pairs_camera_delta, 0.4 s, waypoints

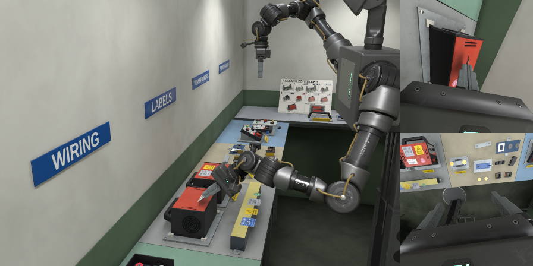R 288 -286 1851, 1 96 28, 14 -28 95, 110. L 23 221 1393, -73 57 37, -63 -77 -6, 0. Base. Camera 1612, -1 -96 -28

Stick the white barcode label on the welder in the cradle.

R: position x=+1 y=+0 z=+1 | L: position x=-9 y=+5 z=+1 rotation rx=-0.5 ry=+0.7 rz=-1.9 grip=+1 | base forward=+0 left=+0 turn_left=+0.0
